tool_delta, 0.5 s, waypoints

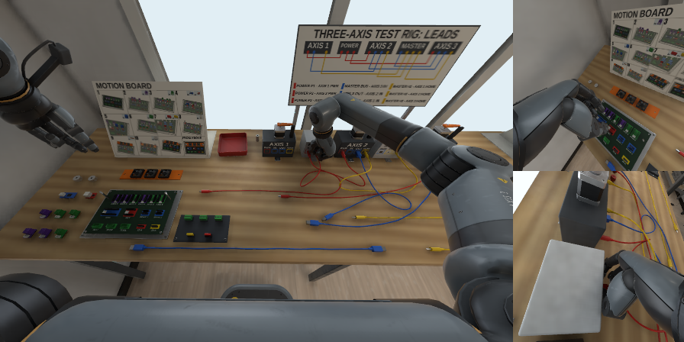R 250 525 510, -29 92 27, 84 38 -38, 0, tips 10 38 106, 25 59 110, 6 45 63, -14 43 56. L -398 276 299, 25 97 -2, 88 -23 -42, 20, tips 16 -28 124, 25 -65 124, 6 -65 124, -13 -41 66. Base. Camera 559, 0 78 62, 100 0 0

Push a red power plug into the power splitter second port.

R500503499500500500509t508490501i500504499m500499509r500498508 L502501500500500500501t500500500i500499500m500499500r500500500 B500500499
